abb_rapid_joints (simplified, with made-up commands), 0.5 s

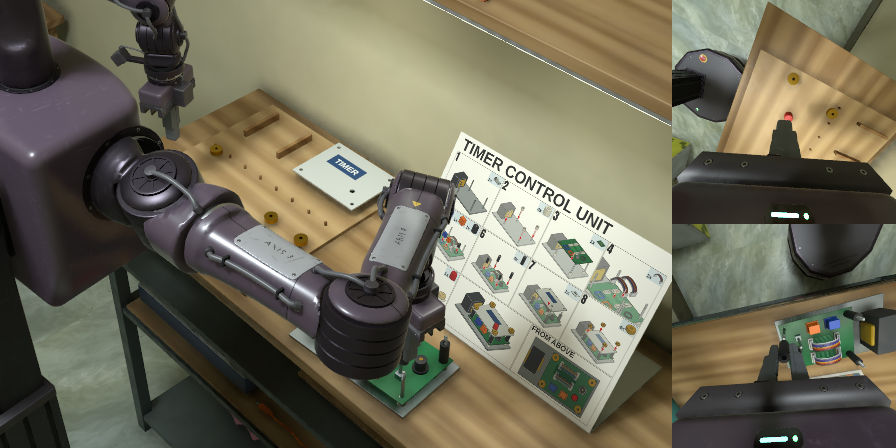R joints 107 92 -120 121 -79 -7 -50, 333 -398 137, 0 0 -100, 20 98 0, 15. L joints 109 49 -127 107 -65 6 -108, 454 251 137, 0 -1 -100, 96 29 0, 0. Torso joints 762. Base. Camera -508 -1026 1307, 55 50 -66, 67 -74 0
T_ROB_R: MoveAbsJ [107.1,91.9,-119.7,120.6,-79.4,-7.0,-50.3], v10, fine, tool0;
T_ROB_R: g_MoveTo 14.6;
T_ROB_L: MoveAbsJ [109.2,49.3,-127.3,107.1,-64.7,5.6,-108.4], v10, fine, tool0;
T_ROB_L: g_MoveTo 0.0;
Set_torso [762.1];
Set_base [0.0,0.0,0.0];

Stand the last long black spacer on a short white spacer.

T_ROB_R: MoveAbsJ [104.1,90.4,-121.5,118.8,-74.6,-8.5,-51.3], v50, fine, tool0;
T_ROB_R: g_MoveTo 0.0;
T_ROB_L: g_MoveTo 0.1;
Set_base [0.0,0.2,0.0];
